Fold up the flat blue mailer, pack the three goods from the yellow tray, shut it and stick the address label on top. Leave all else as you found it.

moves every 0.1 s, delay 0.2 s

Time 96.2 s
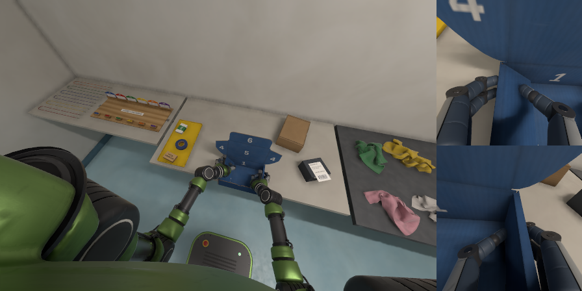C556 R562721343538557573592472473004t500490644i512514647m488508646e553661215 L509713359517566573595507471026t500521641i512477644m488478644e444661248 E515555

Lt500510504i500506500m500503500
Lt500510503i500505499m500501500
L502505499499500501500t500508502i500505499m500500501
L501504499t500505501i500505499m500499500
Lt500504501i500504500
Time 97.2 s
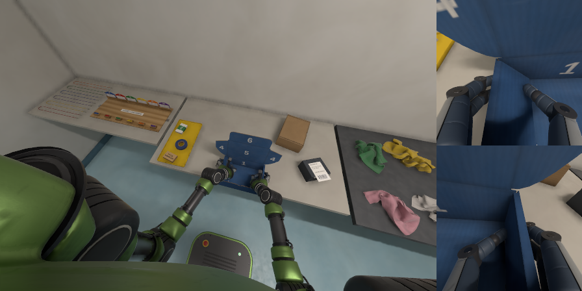C556 R562721343538557573592472473004t500490644i512514647m488508646e552661215 L509716359506564576593524472040t500532645i512473647m488476646e444661250 E515555

L497505497499498500500t500482495i500521493m500515495
L496507497t500477492i500525491m500519493
L496508497t500482494i500525491
L496510498499499500500t500487496i500527490m500519493
L496511497t500491498i500526491m500518494
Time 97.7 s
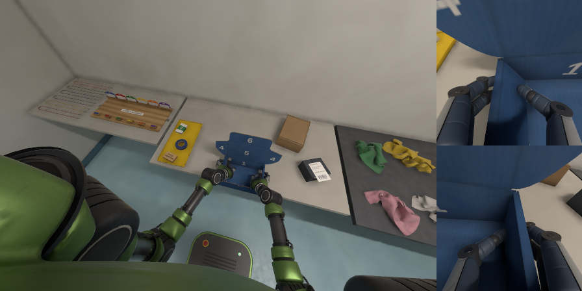C556 R562721343538557573592472473004t500490644i512514647m488509646e553661215 L509716359505564577593524473020t500518641i512479645m488483644e444661249 E515555

Lt500492498i500525491m500517495
L497512497t500489497i500518495m500514496
Lt500491497i500515495m500512496
Lt500493498i500513496m500509497
Lt500496500i500512497m500508498
Lt500498500i500510497m500507498
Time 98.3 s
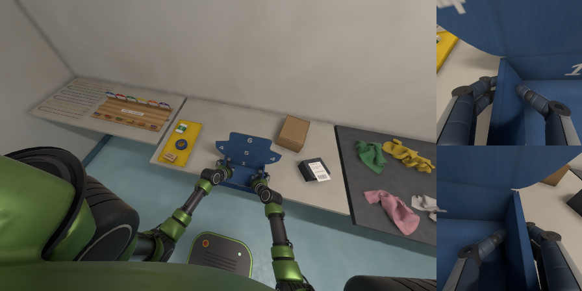C556 R562721343538557573592473473004t500490645i512513647m488508646e552661216 L508717360505563577594524474017t500517641i512482646m488485645e444661250 E515555

Lt500499501i500510498m500506499
Lt500500501i500509498m500505499
L497511498t500499500i500510497m500507498
L496509499t500489496i500516494m500513495
Lt500485494i500520492m500516493
L495508499t500483493i500521492m500517493
L494508499t500483494
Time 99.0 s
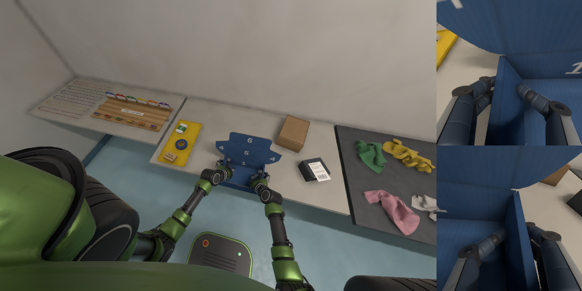C556 R562721343538557573592473473004t500490645i512513647m488508646e552661215 L508717360505564577594524474018t500519642i512481646m488485646e444661249 E515555

Lt500484494
L494508499i500520493
hold
L494508499
hold
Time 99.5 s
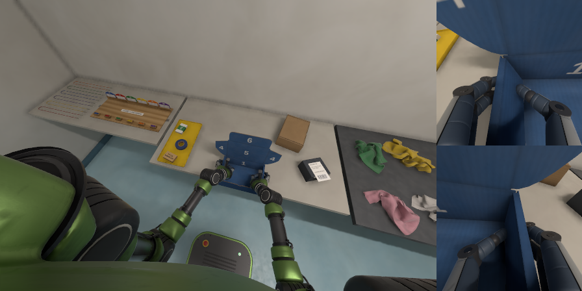C556 R562721343538557573592473473004t500490645i512513647m488508646e552661215 L507717360505564577594524474016t500518642i512483646m488487645e443661249 E515555

hold
L495507499
L495507499498500500500i500518493m500514495
L495507499497500495500
L495506499495500488500
L495506499494500483500
L495506499493500480500t500482493
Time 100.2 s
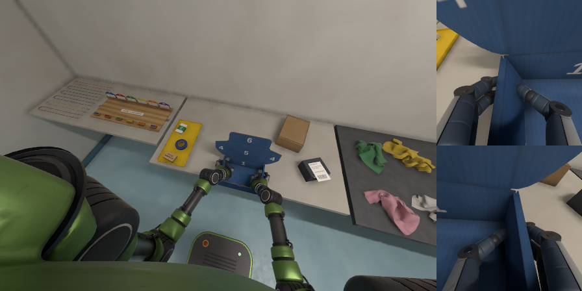C556 R562721343538557573592473473004t500490645i512513646m488508646e552661215 L507717360506564576594522474016t500519642i512484646m488488645e443661249 E515555

L495505499493500478500
L495505499493500478500t500481492i500514494
L494504499493500477500
L494503500493500478500t500480492i500511496m500514494
L495502500495500483500
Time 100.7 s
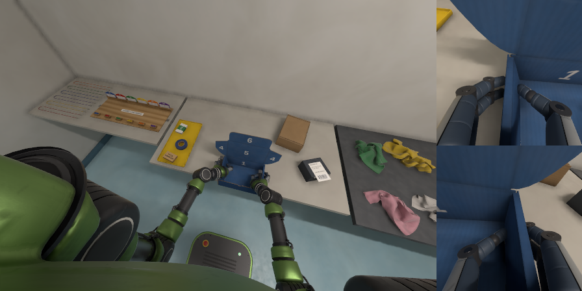C556 R562721343538557573592473473004t500490645i512513646m488508646e552661215 L506718360522566571596497473015t500520642i512488645m488488645e444661247 E515555

Li500508498
hold
Lt500480491i500507498m500515494
hold
Lt500481491i500508498m500516494
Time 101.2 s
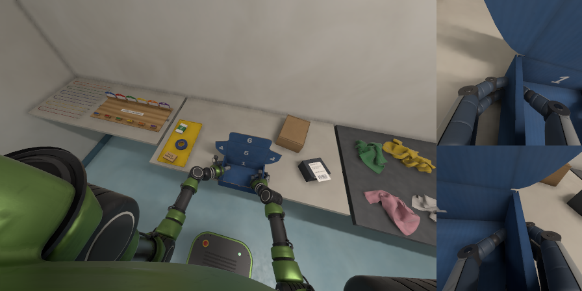C556 R562721343538557573592473474004t500490645i512513646m488508646e552661215 L505718360535565568594478473010t500517642i512491644m488489644e445661247 E515555

Rt500519491m500479488
Lm500517494
L500502498500500501500t500487494i500505499m500514495
L502504497505500512500t500490497i500502501m500511497
L503506495512500525500t500493498i500499501m500509498
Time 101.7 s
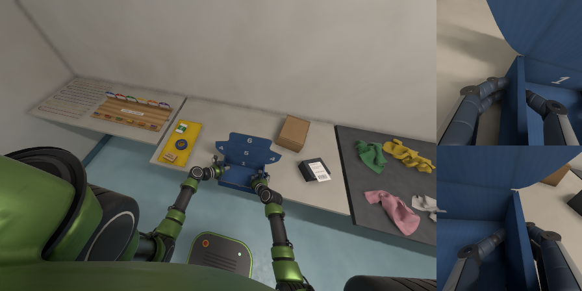C556 R562721343538557573592473474004t500490645i512513646m488508646e552661215 L505718360535565568594477474005t500513641i512493644m488490644e445661247 E515555

L504509493517499536500t500495498i500498501m500507498
L505510493520499539500t500497499m500505499
L504506495516499530500
Lt500499501i500507498m500505499
Lt500500501
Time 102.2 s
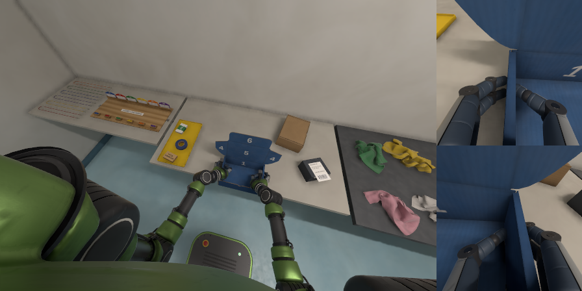C556 R562721343538557573592473474004t500490645i512513646m488508646e553661215 L506719359515562577596510473006t500513642i512489646m488491645e443661246 E515555

hold
Lm500504498
L500503498501501500500
Lm500504499
Lm500503499
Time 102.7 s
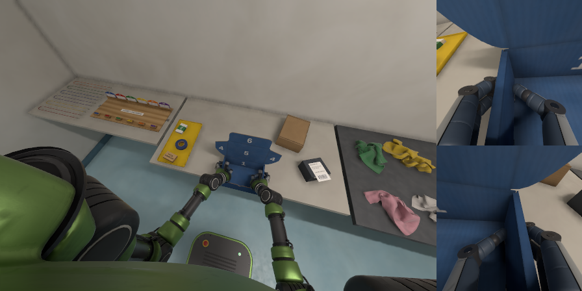C556 R562721343538557573592473474004t500490645i512513646m488508646e553661215 L506719359505557582593527476007t500513643i512487647m488491646e442661246 E515555

Lt500501500
Li500507497m500503499
Lt500500501i500502499m500501500
Lt500501500i500499500m500499500
Lt500502500i500498500m500498500
Lt500503500i500497500m500497500
Lt500501500m500497500
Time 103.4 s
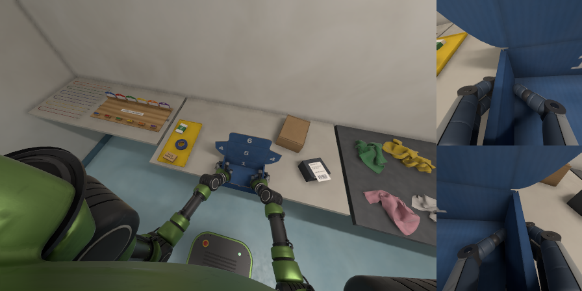C556 R562721343538557573592473474004t500490645i512513646m488508646e552661215 L506720358505556582593528475009t500514643i512485647m488490646e442661246 E515555

Lt500499500
hold
Lt500501501i500497499m500495500
Lt500503501i500498499m500495500
Lt500504502
L500497499t500504502
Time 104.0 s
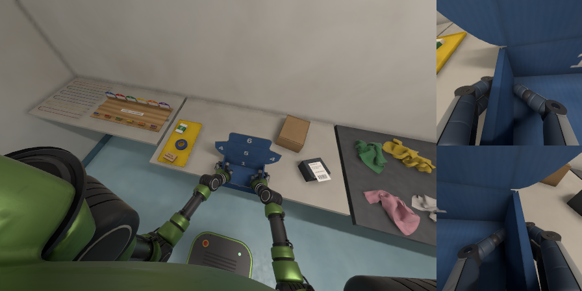C556 R562721343538557573592473474004t500490645i512513646m488508646e552661215 L506720358505557582593528475014t500515643i512482647m488486646e442661246 E515555

L500494499500500499500m500498500
L500485500496499497500
L500475501491499493500
L500468501486498489500
L500464501483498485500
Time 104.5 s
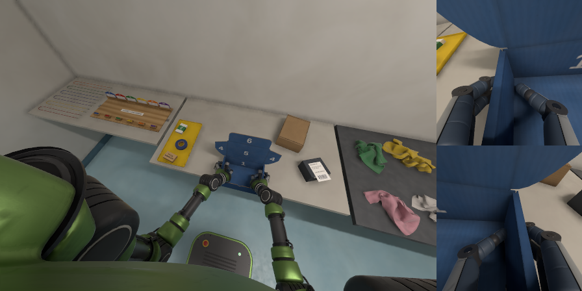C556 R562721343538557573593473474004t500490645i512513646m488508646e552661215 L506719358505557582593527475022t500520646i512481647m488481646e442661246 E515555

L497463501479499479500
L493465500477500473500
L486475499477501467500
L481487497480502466500
L484498498487501473500
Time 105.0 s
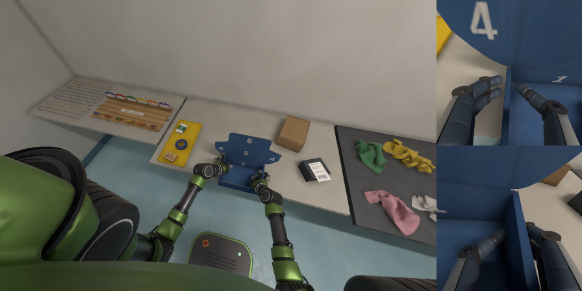C556 R562721343537557573593473474004t500490645i512513646m488508646e552661215 L505707358517572567597501474022t500520646i512481647m488481646e444661247 E515555

L489504498
L496508499497500493500
L499510499
L500512499
L500514499
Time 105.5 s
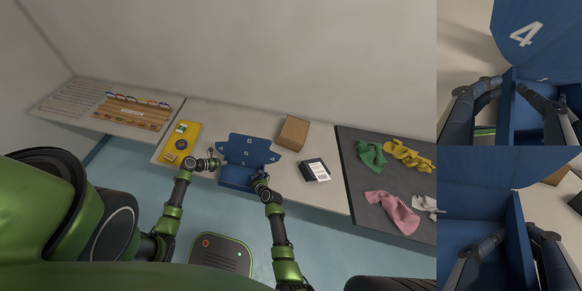C556 R562721343537557573593473474004t500490645i512513646m488508646e552661215 L501705357542574553591466476022t500520646i512481647m488481646e446661248 E515555

L499517499
L499520499500500500500
L499518499
hold
Lt500494498
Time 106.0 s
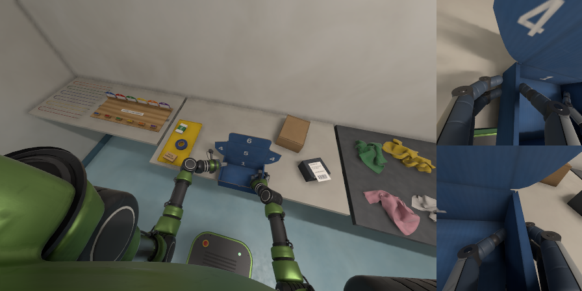C556 R562721343537557573593473474004t500490645i512513646m488508646e552661215 L501710357542574552591466475027t500525647i512481647m488481646e446661249 E515555

Lt500493498
Lt500492498
Lt500492498
Lt500491498
hold
L498500500t500490497
L498494500t500490497
L498486500t500489497
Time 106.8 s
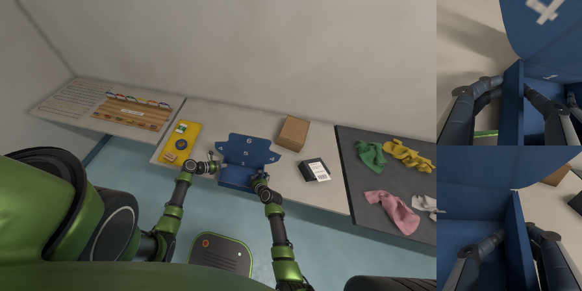C556 R561721343537557573593473474004t500489645i512513646m488508646e552661215 L501713357542574552591465475026t500523646i512481647m488481646e446661249 E515555

L498479500
L498475500t500490497
L495477499t500490497
Rm500482490 L493482498500499500500
L493490498t500489496
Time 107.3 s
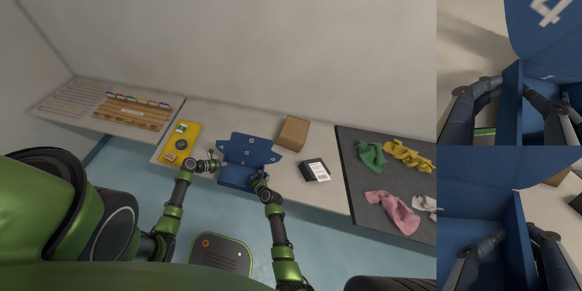C556 R561721343536557574593473474004t500488645i512512646m488506645e552661214 L502708357542574552591466475024t500522646i512481647m488481646e446661248 E515555

L494497499t500488496
L495503500501499500500t500486495
L496506500
L496509500t500485494
L497511500t500485494
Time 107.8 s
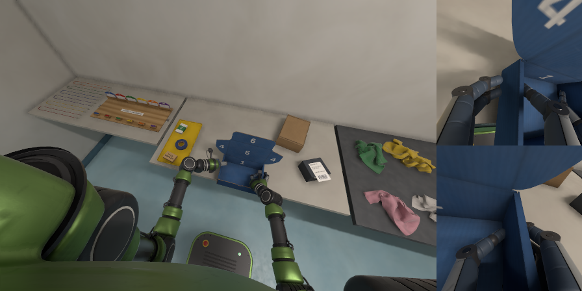C556 R560721343536556574593474475004t500487645i512512646m488505645e552661214 L501706356542574552591466476026t500524647i512481647m488481646e445661247 E515555

L497515500t500485494
L497516500
L497512500t500486495
hold
Rt500522490i500482491m500483491
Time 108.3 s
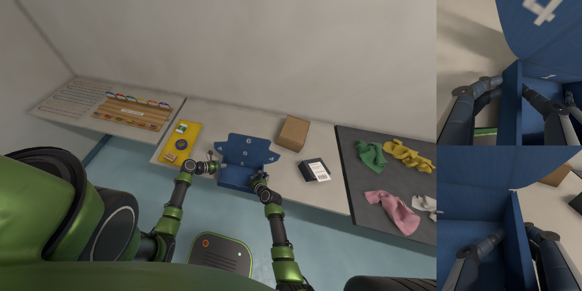C556 R561721343537557573593473474004t500487645i512511646m488506645e553661214 L501712356542574552591466476023t500521645i512481647m488481646e446661248 E515555

L497502500500499500500t500486496
hold
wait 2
L501501500507498513500t500487496
L506500500514497525500
L509503500522496534500
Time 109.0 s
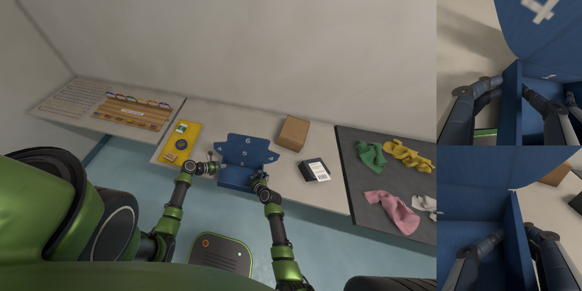C556 R561721343537557573593473474004t500487645i512511646m488506645e553661215 L501713357542574553591465476022t500520645i512481647m488481646e446661248 E515555

L510507500526497537500
L507515499528499534500t500492497
L505521499527501529500t500494498
L503522498520501520500t500496499
L501520498512501512500t500498500
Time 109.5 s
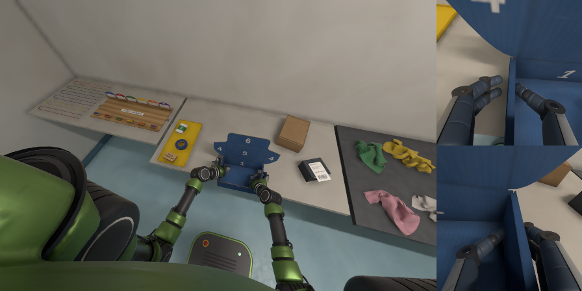C556 R561721343537557573593473474004t500487645i512511646m488506646e553661215 L503715357513569571597506476016t500514643i512481647m488481646e442661245 E515555

Lt500500501
L499508499t500501501
Lt500503501
Lt500503501
Lt500504501
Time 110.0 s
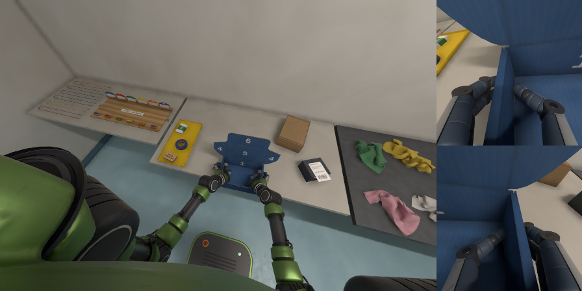C556 R561721343537557573593473474004t500487645i512511646m488506646e553661215 L504720357502557582594527478016t500514644i512481647m488481646e441661245 E515555

Lt500504501
Rt500521491i500484492m500484492 Lt500497500i500504500m500503500
R500502501501498499500t500518493i500486493m500487493 L500502501502502499500t500496500i500505500m500504500
R498502503501496499500t500516494i500487494m500488494 L501502502
R497501503t500514494i500488494m500489494 L501502502502503499500t500501500i500505500m500504500
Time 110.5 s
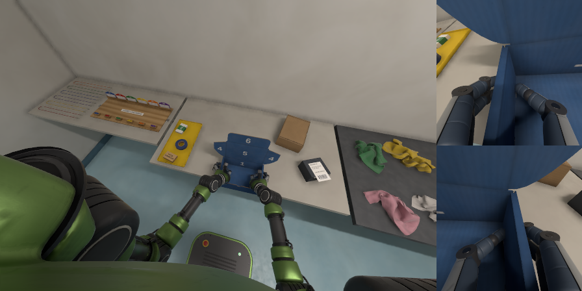C556 R561721343538557573593473474004t500487645i512511646m488506646e553661215 L503721357501558581594528479020t500518645i512481647m488481646e441661245 E515555

R498501504t500513495 L501502503i500505500m500504500
R500501507t500512496i500488495 L502502508i500505500m500504500
R502501513t500511496m500489494 L503501514502502499500i500500499m500504500
R506501523m500489495 L507501525502503499500i500500499m500504500
R509501532501500500500t500510497 L510501535m500504500
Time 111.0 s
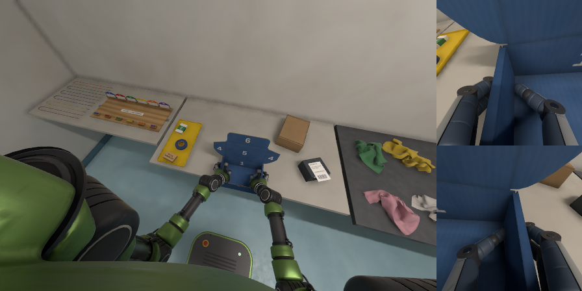C556 R560721344536557574593472476005t500489645i512513646m488508646e552661216 L504721358502558582593528478013t500517645i512486647m488487646e442661246 E515555

R511501539502501500500 L512501543501504499500m500504500
R512501541i500488495m500489495 L513501545t500499500m500501500
R510501536502501500500 L511501540t500495498i500505498m500503498
R508501528501501500500 L509501531501503499500t500490496i500509497m500507497
R505501517 L505501520t500488495i500511496m500509496
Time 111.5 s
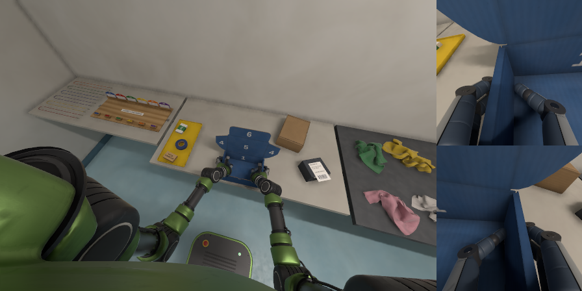C556 R563721355537557573593472475005t500489645i512513646m488508646e553662227 L507721370504557582593528476012t500517645i512484647m488490647e448662256 E515555

R503501509 Lt500491496
Lt500493497i500511496m500509496
hold
hold
Rt500505498i500494498m500495498 Lt500496498i500505498m500504498
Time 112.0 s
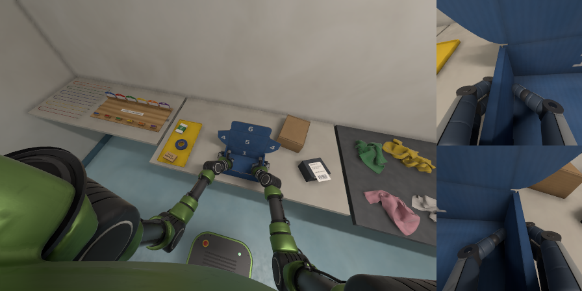C556 R566721362538557573592472473005t500489645i512513646m488508646e554661234 L509721378505557582593528475005t500511643i512486646m488491646e451661263 E515555

Rt500501500i500499500m500499500 Lt500499500i500499500m500499500
Rt500498500i500501500m500501500 Lt500501500i500498500m500498500
Rt500497500i500503500m500503500 Lt500503500i500497500m500497500
Rt500496500i500504500m500504500 Lt500504500i500497500m500497500
Rt500492500i500508500m500510500 Lt500510501i500493500m500489500
Rt500484500i500515500m500517500 Lt500518501i500485500m500481500
Ri500512500m500516500 Lt500525501i500478500m500474500
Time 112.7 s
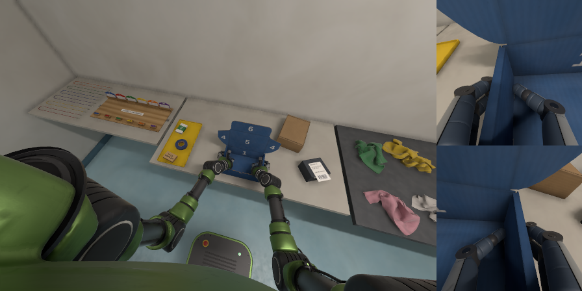C556 R566721362539557573592472473011t500485646i512516647m488511646e554661234 L510721378505557582593528474011t500514643i512483646m488488646e452661263 E515555

Ri500507500 L500500500t500529501i500473500m500471500
Lt500530501i500471500m500471500
Li500478500m500477500
Rm500501500 Lt500513500
L500502499501501500500t500511499
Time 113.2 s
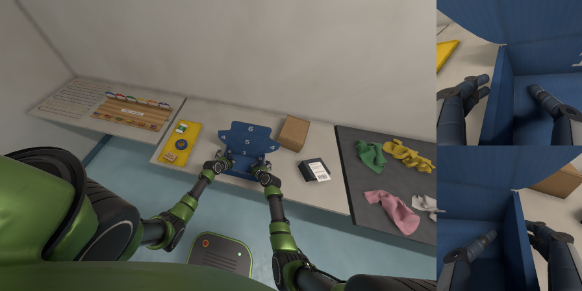C556 R566721362539557573592472473042t500470646i512529647m488528646e554661234 L510721378506557582593528474075t500547646i512454647m488455647e452661263 E515555

Lt500511499
Lt500511498
Lt500511498
Lt500511498
Lt500510498
R500499500 L499501499
